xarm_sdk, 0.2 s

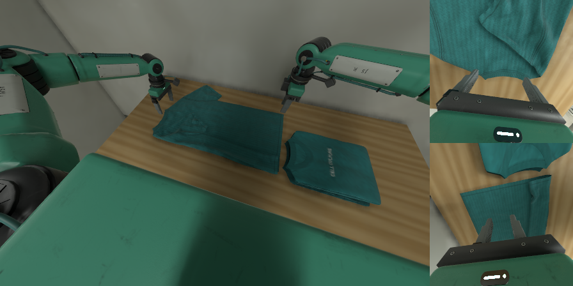R 649 -112 208, 0 0 -100, -100 1 0, 40. L 591 452 102, -4 0 -100, -100 3 4, 103. Base. Head 18 57. Camera 121 23 633, 51 17 -84, 31 -95 0
right.set_servo_cartesian([649.0, -111.6, 207.9, 179.9, 0.3, -90.7])
right.set_gripper_position(308)
left.set_servo_cartesian([591.2, 452.5, 102.1, 177.8, -0.3, -91.5])
left.set_gripper_position(793)
base.move(0.0, 0.0, 0.0)
head.move(18.3, 57.1)

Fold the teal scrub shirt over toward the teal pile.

right.set_servo_cartesian([648.6, -110.9, 208.7, 179.9, 0.2, -90.7])
left.set_servo_cartesian([591.1, 453.1, 102.3, 177.9, -0.3, -91.5])
base.move(43.3, 24.6, -0.3)
